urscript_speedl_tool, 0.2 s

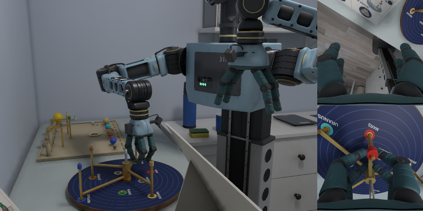R -59 372 928, 2 100 -4, 66 -4 -75, 10, tips 19 -13 130, 19 13 131, -19 13 131, -19 -13 131. L 205 142 698, 0 100 0, -70 0 71, 112, tips 19 66 131, 19 -66 131, -19 -66 131, -19 66 131. Base. Camera 448, 0 21 98, 100 0 0

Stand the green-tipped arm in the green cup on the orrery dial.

speedl(in_tool([-0.001, 0.004, -0.111, 0.00, 0.00, 0.00]), a=5) # right
rq_move(221) # right
set_thumb([0.000, -0.011, 0.005]) # right
set_index([0.000, 0.006, 0.000]) # right
set_middle([0.000, 0.005, 0.000]) # right
set_ring([0.000, -0.006, 0.000]) # right
speedl(in_tool([0.000, 0.000, 0.000, 0.00, 0.00, 0.00]), a=5) # left
rq_move(0) # left
set_thumb([0.000, 0.000, 0.000]) # left
set_index([0.000, 0.000, 0.000]) # left
set_middle([0.000, 0.000, 0.000]) # left
set_ring([0.000, 0.000, 0.000]) # left
set_base([0.000, 0.000, 0.00])
